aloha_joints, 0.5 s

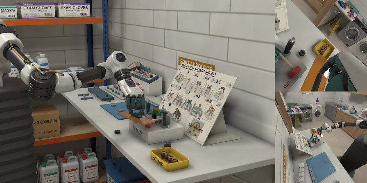R joints 3 64 99 27 -100 91, 370 -624 126, 0 0 -100, 1 -100 0, 28, tips 15 16 124, 15 76 125, 6 44 66, -9 40 59, -21 40 53. Torso joints 433. Base. Camera -451 -1739 554, 58 78 -24, 80 -60 0
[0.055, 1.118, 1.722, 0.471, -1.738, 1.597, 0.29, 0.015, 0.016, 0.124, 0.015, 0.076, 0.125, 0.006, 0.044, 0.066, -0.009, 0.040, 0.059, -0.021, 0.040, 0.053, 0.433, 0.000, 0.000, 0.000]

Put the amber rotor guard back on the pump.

[0.596, 0.786, 1.406, 0.036, -1.879, 1.187, 0.14, 0.016, 0.034, 0.121, 0.017, 0.058, 0.122, 0.006, 0.045, 0.062, -0.010, 0.041, 0.057, -0.021, 0.041, 0.052, 0.433, 0.000, 0.000, 0.000]
